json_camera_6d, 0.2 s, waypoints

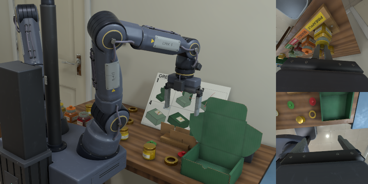R 159 60 1103, -4 95 31, 81 21 -55, 110. L -433 49 1636, 49 80 35, -16 -31 94, 14. Base. Camera 686, 4 -95 -31
{"right": {"position": [0.159, 0.060, 1.103], "rotation": [0.584, -0.231, 0.778, 0.811, 0.212, -0.545], "gripper": 0.110}, "left": {"position": [-0.433, 0.049, 1.636], "rotation": [-0.855, 0.518, 0.022, -0.164, -0.311, 0.936], "gripper": 0.014}, "base": [0.000, 0.000, 0.000]}

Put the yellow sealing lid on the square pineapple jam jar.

{"right": {"position": [0.159, 0.060, 1.103], "rotation": [0.584, -0.231, 0.778, 0.811, 0.212, -0.545], "gripper": 0.110}, "left": {"position": [-0.433, 0.049, 1.636], "rotation": [-0.856, 0.517, 0.023, -0.163, -0.313, 0.936], "gripper": 0.030}, "base": [0.000, 0.000, 0.000]}
